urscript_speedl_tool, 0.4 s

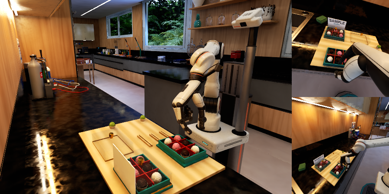R 199 328 701, 30 92 -25, -94 23 -27, 20, tips 21 38 177, 22 95 178, 9 62 106, -14 58 94, -30 56 84. Camera 425, 0 27 96, 100 0 0

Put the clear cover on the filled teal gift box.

speedl(in_tool([0.031, -0.008, 0.001, 0.27, 0.05, -0.64]), a=5)
rq_move(218)
set_thumb([0.000, 0.000, 0.000])
set_index([0.000, 0.000, 0.000])
set_middle([0.000, 0.000, 0.000])
set_ring([0.000, 0.000, 0.000])
set_little([0.000, 0.000, 0.000])
